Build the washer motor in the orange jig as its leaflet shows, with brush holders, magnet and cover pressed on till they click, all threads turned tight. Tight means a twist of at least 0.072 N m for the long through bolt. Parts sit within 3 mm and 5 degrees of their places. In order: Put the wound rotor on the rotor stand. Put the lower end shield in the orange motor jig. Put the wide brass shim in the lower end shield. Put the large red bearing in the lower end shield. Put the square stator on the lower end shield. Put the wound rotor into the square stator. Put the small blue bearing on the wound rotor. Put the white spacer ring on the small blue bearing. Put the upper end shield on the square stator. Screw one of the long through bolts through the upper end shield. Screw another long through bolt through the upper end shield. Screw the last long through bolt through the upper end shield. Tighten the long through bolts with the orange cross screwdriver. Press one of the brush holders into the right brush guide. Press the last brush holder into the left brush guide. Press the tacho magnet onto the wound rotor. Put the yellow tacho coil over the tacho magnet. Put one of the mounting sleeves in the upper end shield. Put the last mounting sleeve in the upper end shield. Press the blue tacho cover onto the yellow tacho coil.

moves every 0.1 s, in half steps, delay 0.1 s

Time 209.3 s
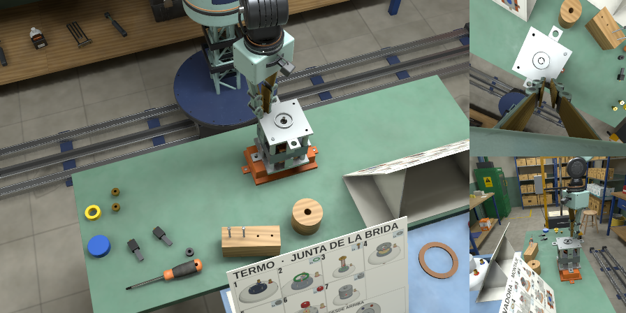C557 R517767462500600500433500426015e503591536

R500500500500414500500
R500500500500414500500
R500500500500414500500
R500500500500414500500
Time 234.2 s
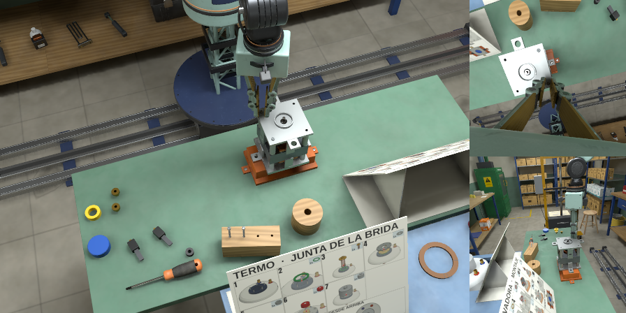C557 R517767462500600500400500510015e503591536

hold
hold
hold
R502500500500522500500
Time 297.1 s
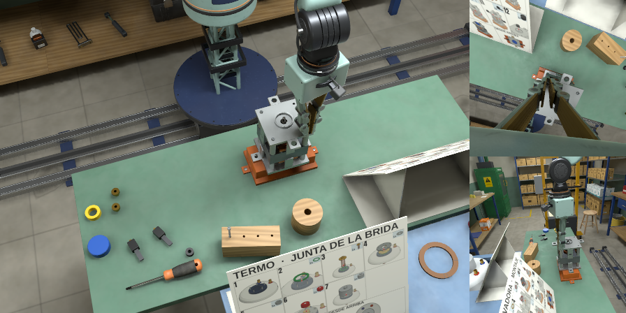C557 R545767447500600500412500453008e520601529

hold
R500502500500496500500
R500502500500468500500
R500502500500436500500
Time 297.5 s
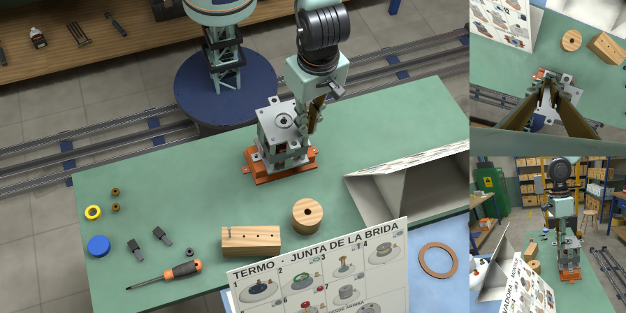C557 R545767447500600500412500452015e520601529

R500502500500418500500
R500502500500412500500
R502502500500412500500
R500502500500414500500
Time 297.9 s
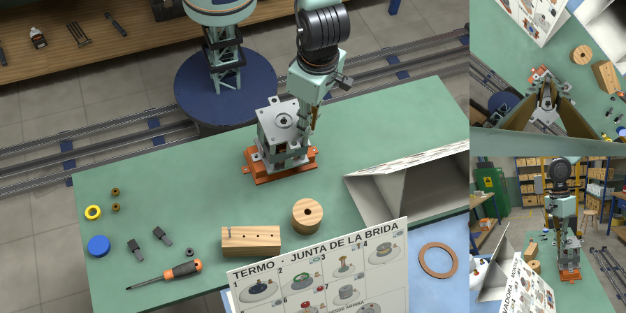C557 R545767447500600500448500414015e520601529

R500502500500414500500
R500502500500414500500
R500502500500412500500
R500502500500414500500
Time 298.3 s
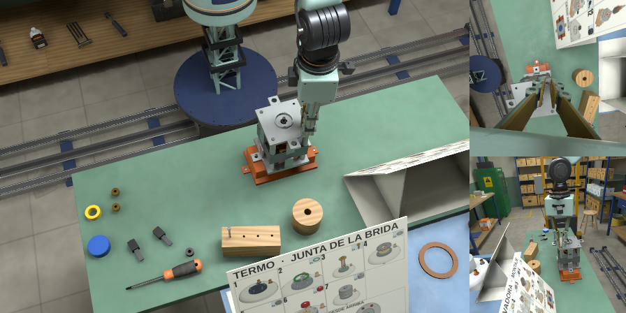C557 R546767447500600500516500401015e520601529

R500502500500414500500
R500502500500414500500
R500502500500414500500
R500502500500412500500
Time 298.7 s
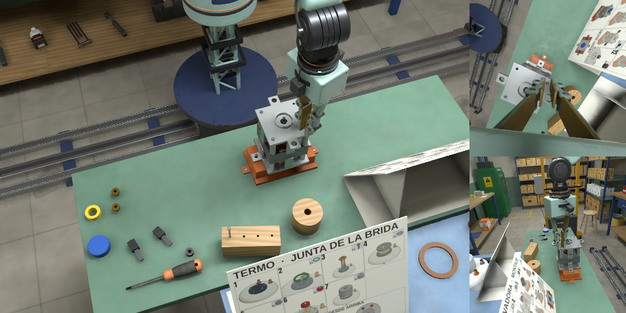C557 R546767447500600500565500424015e520601529

R500502500500414500500
R500502500500414500500
R500502500500414500500
R500502498500412500500
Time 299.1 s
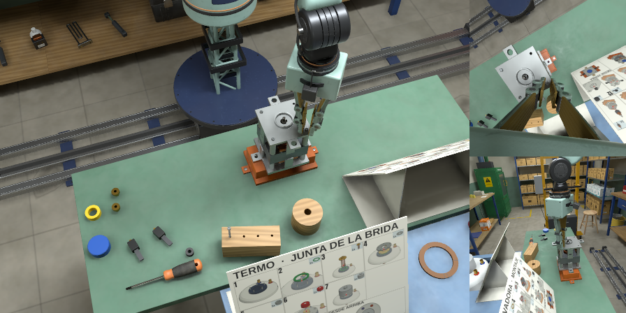C557 R546767448500600500597500476015e520601529

R500502500500414500500
R500502500500414500500
R500502500500414500500
R500502500500414500500
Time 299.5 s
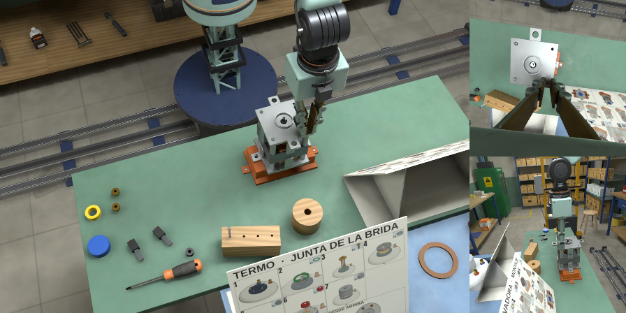C557 R546767447500600500590500544015e520601529

R500502500500414500500
R500502500500414500500
R500502500500412500500
R500502500500412500500
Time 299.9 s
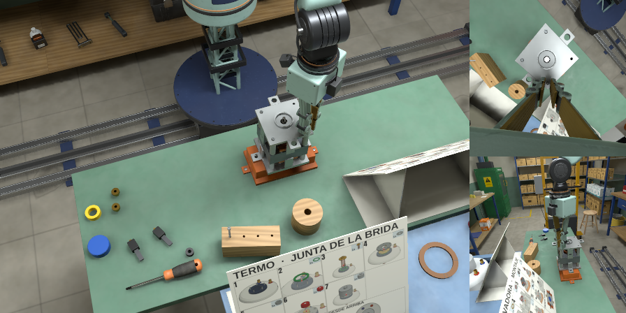C557 R545767448500600500554500584015e520601529

R502502500500414500500
R502502498500414500500
R500502500500414500500
R500502500500414500500
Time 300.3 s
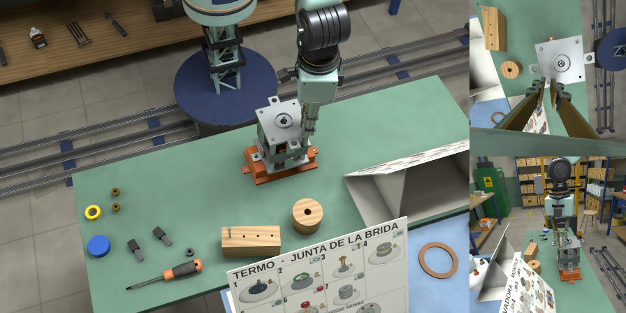C557 R546767447500600500494500600015e520601529

R500502500500414500500
R500502500500414500500
R500502500500414500500
R500502502500414500500
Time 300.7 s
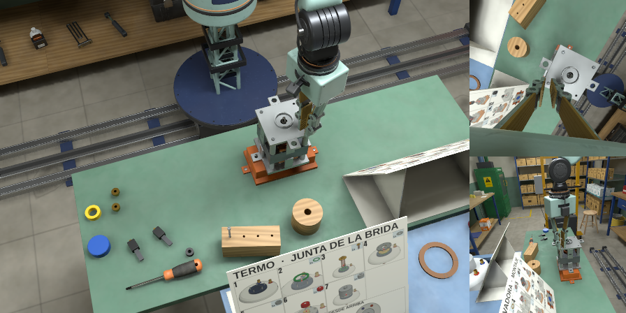C557 R545767447500600500437500578015e520601529

R500502500500414500500
R500502500500412500500
R500502500500412500500
R500502500500430500500
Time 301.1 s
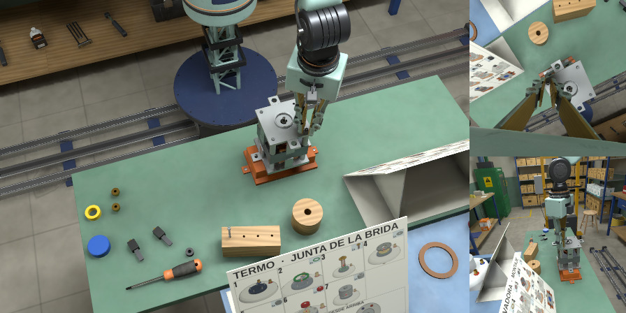C557 R545767447500600500403500526015e520601529

R500502502500462500500
hold
hold
hold
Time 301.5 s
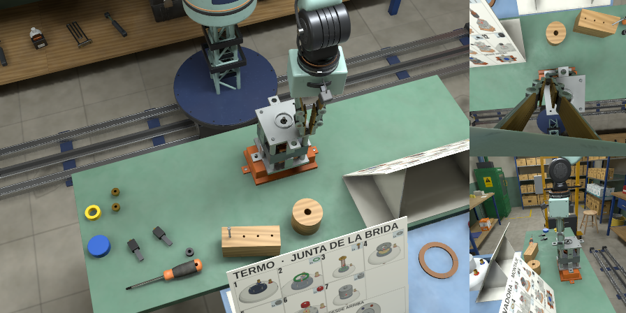C557 R545767447500600500400500493015e520601529

R500502500500502500486
hold
hold
hold
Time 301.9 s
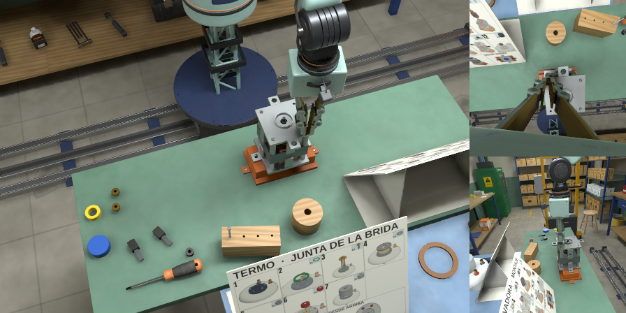C557 R545767447500600500400500493008e520601529

R502500500500516500500
R502500500500548500500
R502500500500576500500
R502500500500588500500
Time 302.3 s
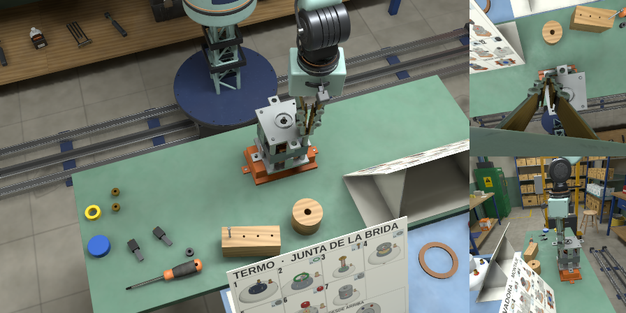C557 R545767447500600500400500508008e520601529

R502500500500588500500
R502500500500588500500
R502500500500588500500
R502500500500588500500
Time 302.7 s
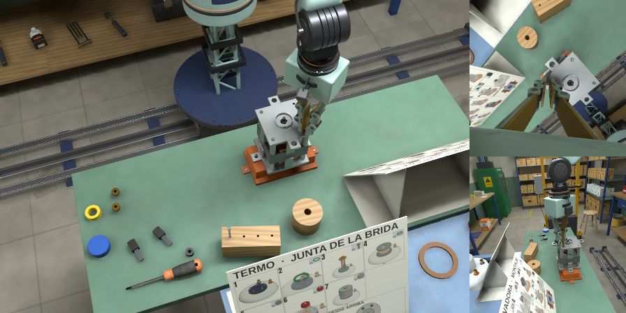C557 R545767448500600500424500565008e520601529

R502500500500588498500
R502500500500588498500
R502500500500588500500
R502500500500588500500
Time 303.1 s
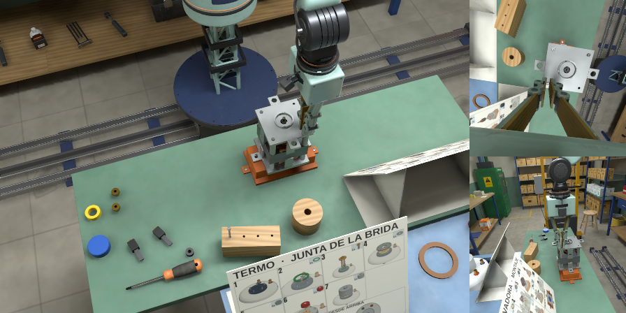C557 R545767448500600500476500597008e520601529

R502500498500588500500
R502500498500588498500
R502500498500588500500
R502500498500588500500
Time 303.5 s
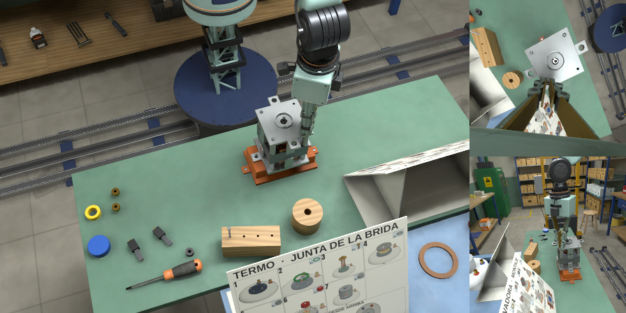C557 R545767448500600500537500593008e520601529

R502500498500588498500
R502500498498588498500
R502500498498588498500
R502500498500588500500
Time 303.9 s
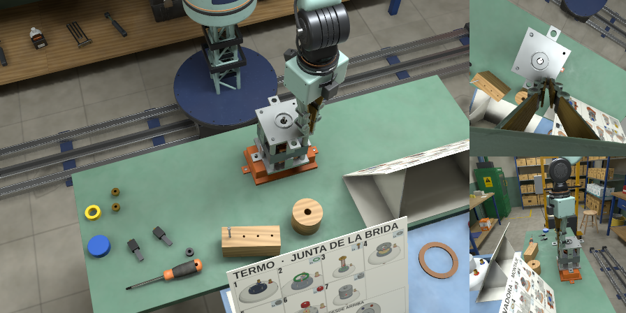C557 R545767448500600500584500554008e520601529

R502500498500588500500
R502500498500588500500
R502500498500588500500
R502500498500588498500
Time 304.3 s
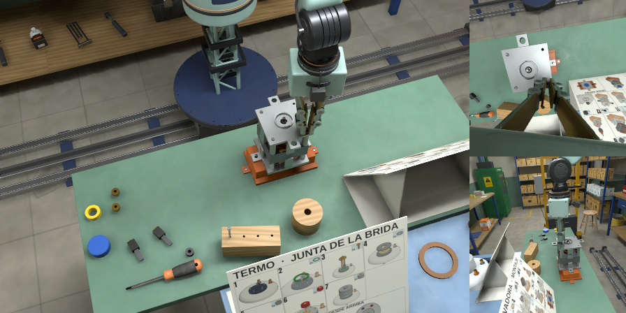C557 R545767448499600500600501495008e520601529

R502500498498588498500
R502500498498588500500
R502500498500588500500
R502500498500588500500
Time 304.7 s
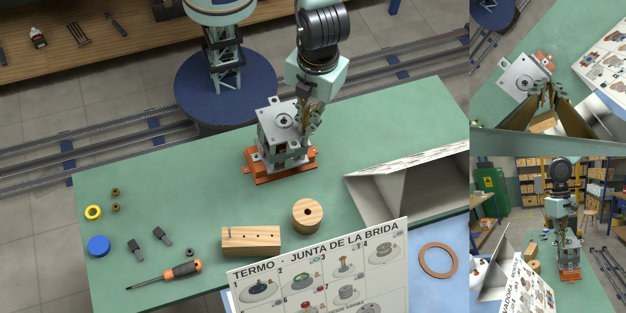C557 R545767448500600500578500437008e520601529

R500500498498588498500
R502500498498588498500
R502500498500588498500
R502500498500588500500
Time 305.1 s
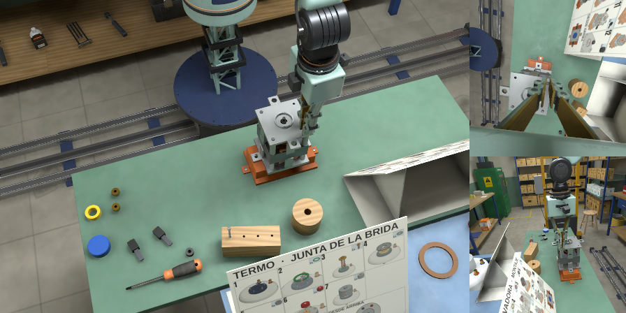C557 R545767448500600500526500404008e520601529

R500500498500588500500
R500500498498588500500
R500500500500588500500
R500500500500586500500
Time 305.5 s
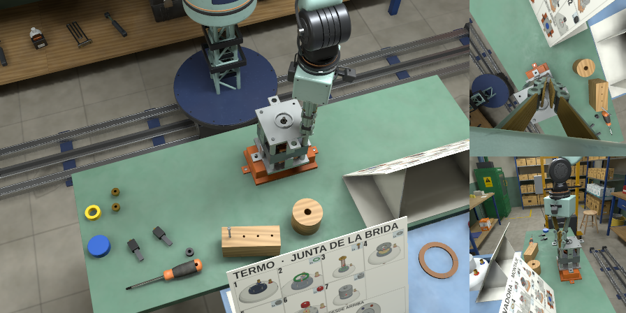C557 R546767447500600500457500410008e520601529

R500500500500586500500
R500500500498582500500
R500500500500554500500
R500500500500524500500
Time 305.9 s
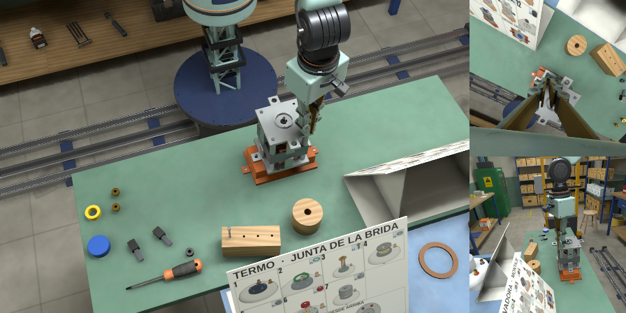C557 R546767447500600500417500444008e520601529

hold
hold
R500500500500498500510
R500500500502498500507
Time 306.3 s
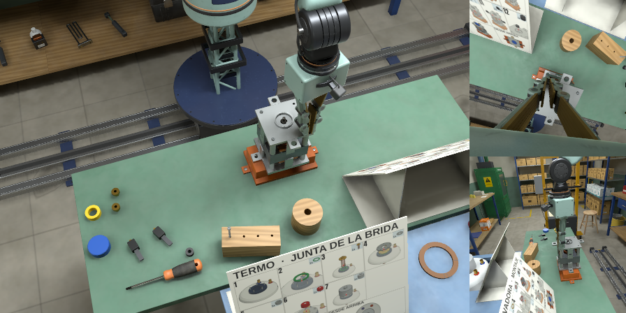C557 R545767447500600500412500453008e520601529

hold
R500500500500500500500
R500502500500498500500
R500502500500470500500
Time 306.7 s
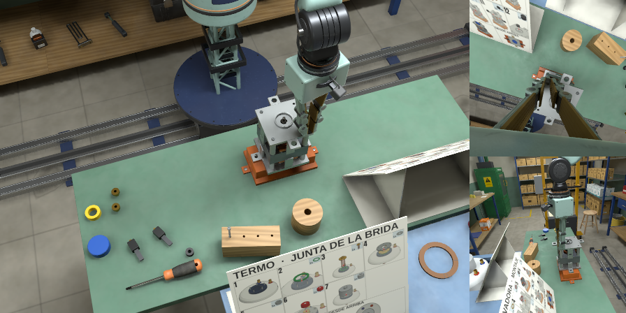C557 R545767447500600500412500452015e520601529

R500502500500436500500
R502502500500418500500
R500502500500414500500
R500502500500414500500
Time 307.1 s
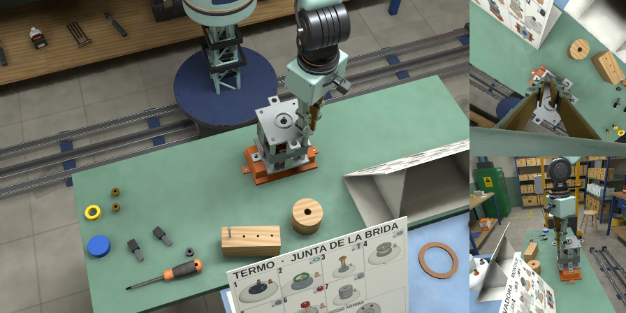C557 R546767447500600500435500424015e520601529

R498502502500438500500
R500502500500472500500
hold
hold
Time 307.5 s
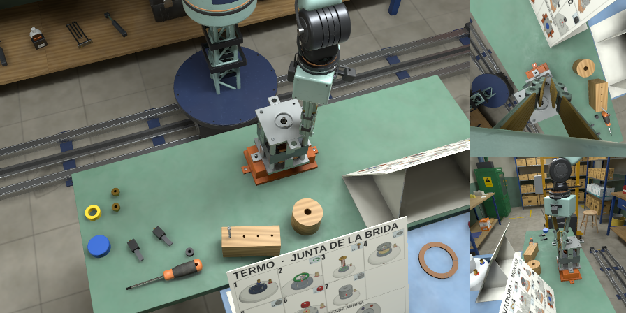C557 R546767447500600500473500404015e520601529

R500502500500502500492
R500502500500502500493
R500502500500502500486
hold
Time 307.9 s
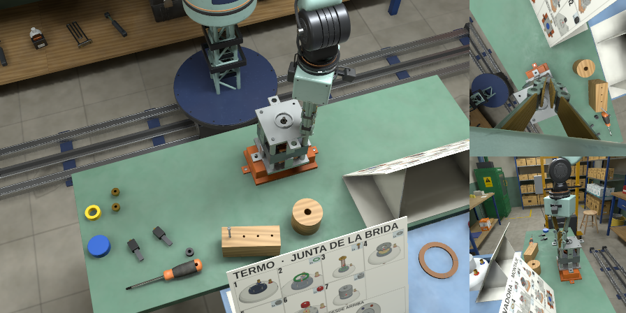C557 R546767448500600500473500404008e520601529

hold
hold
hold
R500500500500524500500
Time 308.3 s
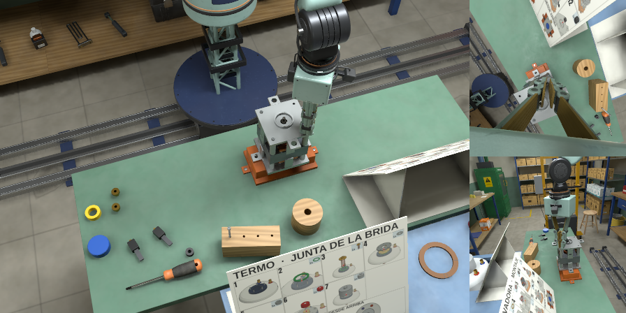C557 R546767448500600500473500404007e520601529

R500500500500558500500
R500500500500580500500
R500500500500586500500
R500500500500586500500
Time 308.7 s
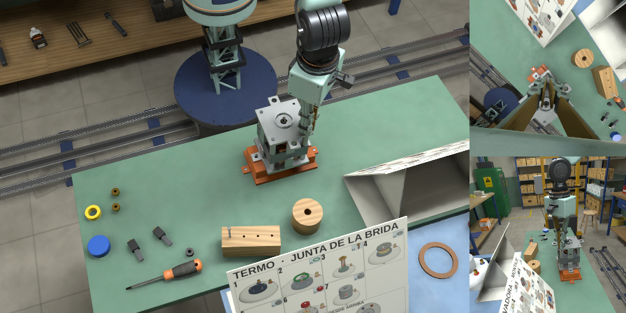C557 R546767447500600500436500423008e520601529

R500500500500568500500
R500500500500534500500
hold
hold
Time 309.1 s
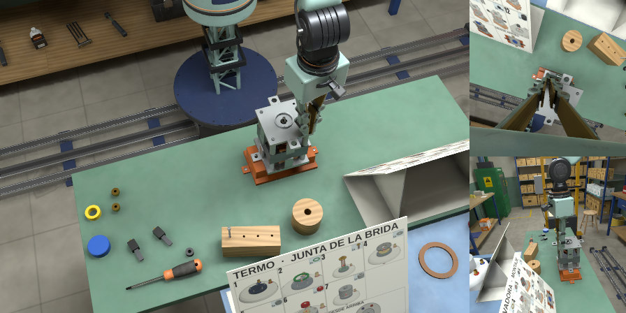C557 R545767447500600500412500452008e520601529

R500500500500500500510
R500500500500500500507
hold
hold
R500502500500494500500
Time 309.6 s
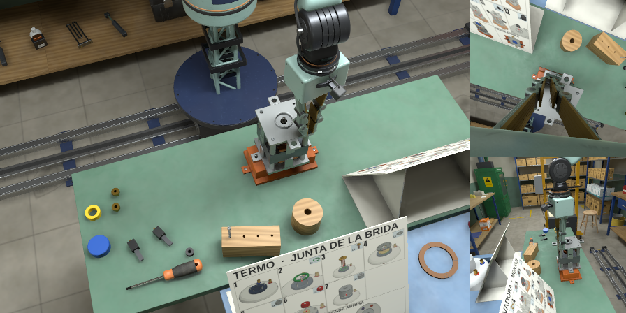C557 R546767447500600500412500452015e520601529

R500502500500466500500
R500502500500436500500
R500502500500418500500
R500502500500414500500
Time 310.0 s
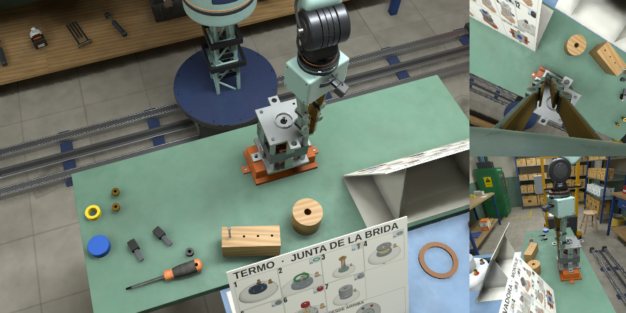C557 R545767447500600500430500428015e520601529

R500502500500414500500
R500502500500416500500
R500502500500416500500
R500502500500416500500
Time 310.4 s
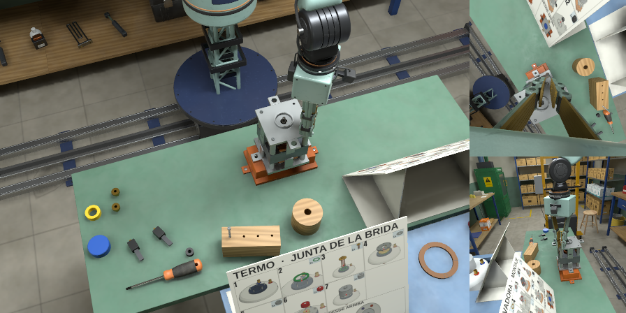C557 R546767447500600500477500403015e520601529

R500502500500414500500
R500502500500416500500
R500502500500416500500
R498502500500416500500
